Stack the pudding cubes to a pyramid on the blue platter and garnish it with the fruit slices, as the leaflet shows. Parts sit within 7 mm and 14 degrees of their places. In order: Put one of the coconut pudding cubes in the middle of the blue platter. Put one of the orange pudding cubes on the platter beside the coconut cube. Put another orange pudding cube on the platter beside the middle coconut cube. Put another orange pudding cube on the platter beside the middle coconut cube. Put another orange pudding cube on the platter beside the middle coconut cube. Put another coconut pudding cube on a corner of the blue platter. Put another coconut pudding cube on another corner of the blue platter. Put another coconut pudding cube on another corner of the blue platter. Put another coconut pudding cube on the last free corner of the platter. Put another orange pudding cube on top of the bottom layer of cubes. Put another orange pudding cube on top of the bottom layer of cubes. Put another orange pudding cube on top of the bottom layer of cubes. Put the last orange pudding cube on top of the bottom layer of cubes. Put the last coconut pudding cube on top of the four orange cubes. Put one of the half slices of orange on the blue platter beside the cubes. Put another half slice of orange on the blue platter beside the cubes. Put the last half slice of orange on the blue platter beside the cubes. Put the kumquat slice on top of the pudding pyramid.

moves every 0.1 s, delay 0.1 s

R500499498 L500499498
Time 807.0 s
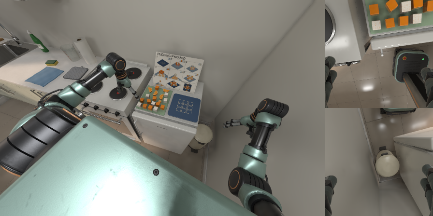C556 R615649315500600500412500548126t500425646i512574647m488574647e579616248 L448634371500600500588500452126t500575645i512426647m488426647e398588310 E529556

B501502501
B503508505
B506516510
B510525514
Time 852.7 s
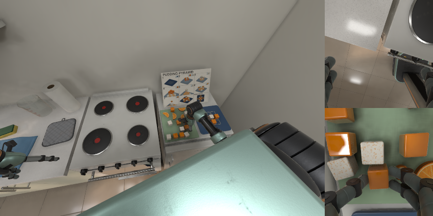C554 R550683347500600500480500598028t500477645i512522647m488522647e585623275 L362634272500600500591500541126t500575645i512426647m488426647e381589196 E476554

R523475514500479500500
R535480521500471500500
R541487526500466500500
R544492528500463500500
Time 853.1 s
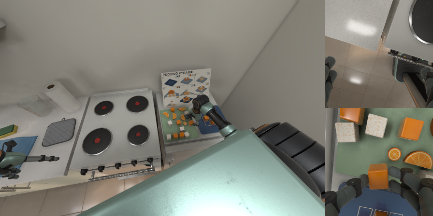C554 R563675355500600500444500583027t500477645i512521646m488522646e599614284 L362634272500600500591500541126t500575645i512426647m488426647e381589196 E476554

R542495527500463500500
R541496525500464500500
R541496525500464500500
R542497525500464500500
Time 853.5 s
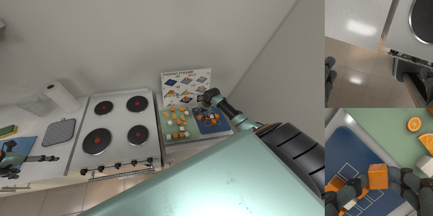C554 R580673366500600499410500544027t500477645i512521646m488522646e606605292 L362634272500600500591500541126t500575645i512426647m488426647e381589196 E476554

R542498526501464500500
R542499526501466500500
R539501525501469499500
R529504518500477499500
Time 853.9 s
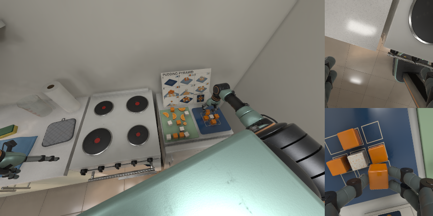C554 R597673377500600500400500498027t500477645i512521646m488522646e606600299 L362634272500600500591500541126t500575645i512426647m488426647e380589196 E476554

R518506511500485499500
R507504503
hold
hold
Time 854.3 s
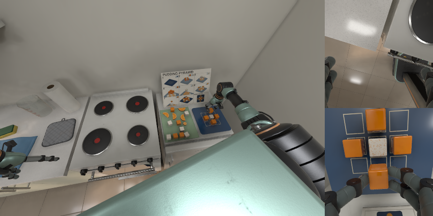C554 R601675380500600499401500484027t500477645i512521646m488522646e604600302 L362634272500600500591500541126t500575645i512426647m488426647e381589195 E476554

hold
R501499499
hold
R500503500
R500510499
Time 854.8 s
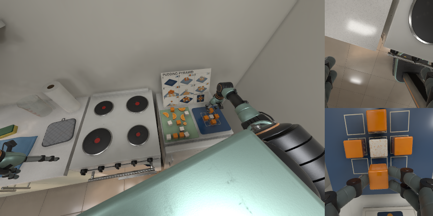C554 R602675380501600500401500485027t500477645i512521646m488522646e603601302 L362634272500600500591500541126t500575645i512426647m488426647e380589196 E476554

R499516499
R500519499
R500516499
R500511499
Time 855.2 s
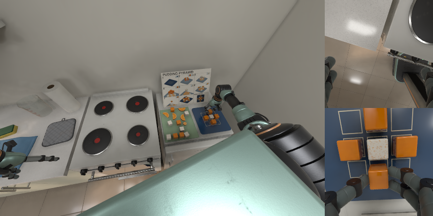C554 R601681381500600500401500485027t500477645i512521646m488522646e600603303 L362634272500600500591500541126t500575645i512426647m488426647e381589196 E476554

R500505499
hold
hold
hold
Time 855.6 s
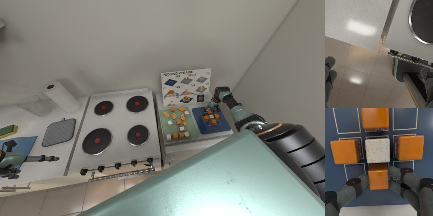C554 R601684380500600500401500485027t500477645i512521646m488521646e598604304 L362634272500600500591500541126t500575645i512426647m488426647e381589196 E476554

hold
hold
R500498499
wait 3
R500500499t500501500i500499500m500499500
Rt500499500i500499500m500499500
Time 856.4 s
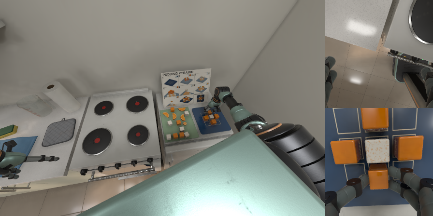C554 R601684380500600500401500485027t500477645i512521646m488521646e599604304 L362634272500600500591500541126t500575645i512426647m488426647e381589196 E476554

Rt500498500i500502500m500502500
R500498499t500497500i500503500m500503500
R500495499t500496500i500505500m500505500
R500491499m500503500
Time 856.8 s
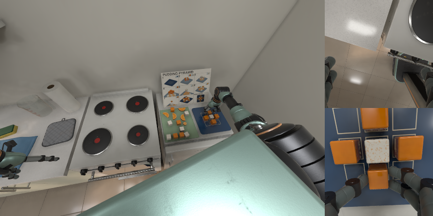C554 R601684380500600500401500485032t500475645i512523646m488523646e599604304 L362634272500600500591500541126t500575645i512426647m488426647e381589196 E476554

R498486499i500503500m500502500
R493482499i500502500m500502500
R478483498
R462486498500499501500
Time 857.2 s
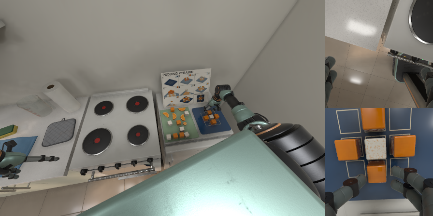C554 R599678380501600500401501485037t500472645i512527647m488527646e601603302 L362634272500600500591500541126t500575645i512426647m488426647e380589196 E476554

R450491498500498501500t500499500
R446495498500498500500
R445497498500498500500
R445499498500498500500
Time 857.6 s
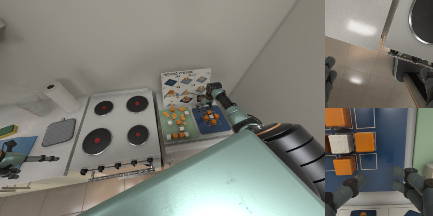C554 R579675380500600500402500482039t500471645i512527647m488527646e592609302 L362634272500600500591500541126t500575645i512426647m488426647e381589196 E476554

R447501498500498500500
R452503498500498500500
R464505498
R479506498
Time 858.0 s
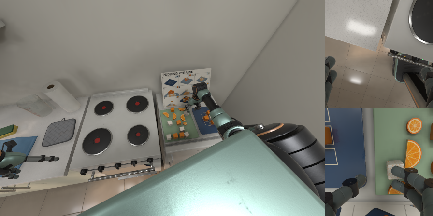C554 R558676379500600500402500479039t500471645i512527647m488527646e578615302 L362634272500600500591500541126t500575645i512426647m488426647e381589196 E476554

R491504499
hold
hold
hold
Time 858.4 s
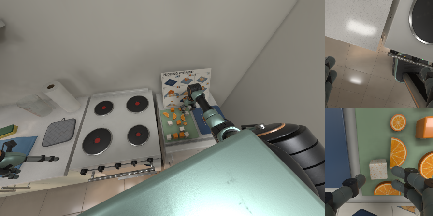C554 R554678379501600500402500479039t500471645i512527647m488527646e576616303 L362634272500600500591500541126t500575645i512426647m488426647e381588196 E476554

R501500499
hold
R501504499
R501512499500499501500
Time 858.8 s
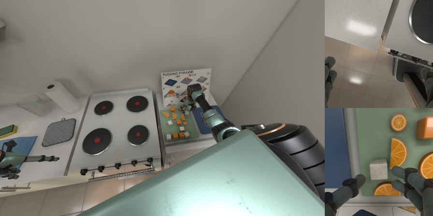C554 R554678379500600500402500479039t500471645i512527647m488527646e576616303 L362634272500600500591500541126t500575645i512426647m488426647e381589196 E476554

R501516499
R501515499
R500510499
R500504499
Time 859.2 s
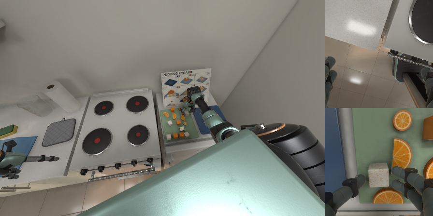C554 R554684379500600500402500478039t500471645i512527647m488527646e574616302 L362634272500600500591500541126t500575645i512426647m488426647e381589196 E476554

hold
hold
Rt500504500i500496500m500497500
Rt500505500i500495500m500496500
Ri500495500
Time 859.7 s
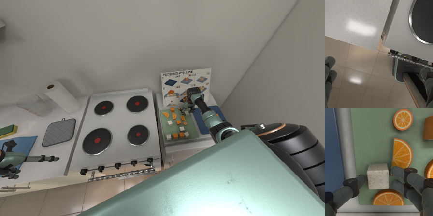C554 R554685379500600500402500478034t500474645i512524647m488525646e574617302 L362634272500600500591500541126t500575645i512426647m488426647e381588196 E476554

Rt500504500i500495500m500496500
Rt500500501i500495500m500496500
Rt500499500i500501500m500496500
Rt500503499i500498499m500500501
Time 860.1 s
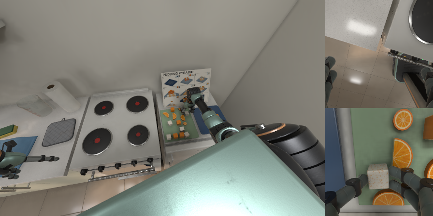C554 R554685379500600500402500478030t500475646i512522647m488522646e574617302 L362634272500600500591500541126t500575645i512426647m488426647e381589196 E476554

Rt500505498i500498499m500501500
R501499499t500505499m500500499
R501492499i500497499m500498499
R504485499
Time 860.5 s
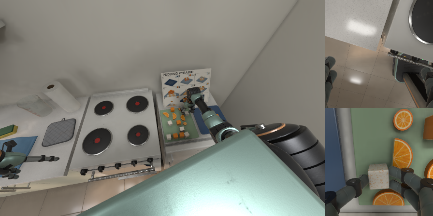C554 R554684379500600500402500478028t500477645i512522647m488523646e574617302 L362634272500600500591500541126t500575645i512426647m488426647e381588196 E476554

R516479499
R531478498500501500500
R545480498500503500500
R552485497
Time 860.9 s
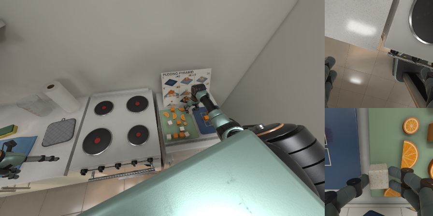C554 R562677379500600500402500479027t500477645i512521646m488522646e581615302 L362634272500600500591500541126t500575645i512426647m488426647e381588196 E476554

R555490498500503501500
R550494497500503501500
R538499498
R523503498
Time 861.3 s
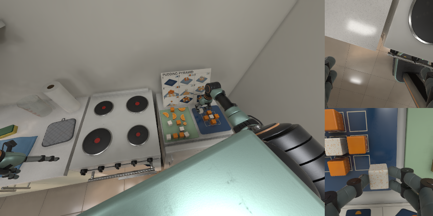C554 R583673378499600500401499484027t500478645i512521646m488522646e597607300 L362634272500600500591500541126t500575645i512426647m488426647e380589196 E476554

R509503499
hold
hold
hold
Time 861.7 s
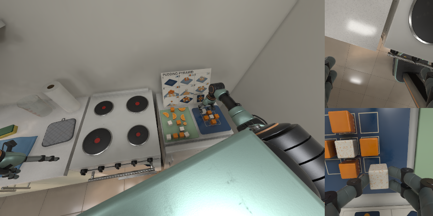C554 R587675378499600500401499484027t500478645i512521646m488522646e601605300 L362634272500600500591500541126t500575645i512426647m488426647e381589196 E476554

R501507499500501499500
R502515499
R500519500500501500500
R500517500
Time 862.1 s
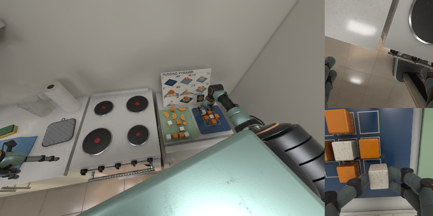C554 R587680378500600500401500485027t500478645i512521646m488522646e597607301 L362634272500600500591500541126t500575645i512426647m488426647e380589196 E476554

R500513499
R501508499
R501503499
hold
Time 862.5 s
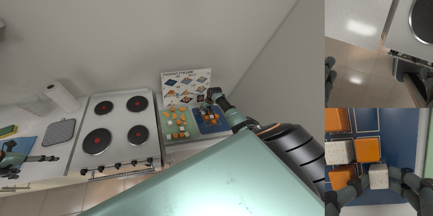C554 R587684378500600500401500485027t500478645i512521646m488522646e595608301 L362634272500600500591500541126t500575645i512426647m488426647e381589196 E476554

R500499499
hold
Rt500502500i500498500
R500500499t500501500i500499500m500499500
Rt500499500i500501500m500501500
Rt500498500i500502500m500503500
R500499499500500499500t500496500i500504500m500504500
R499496499501500494500
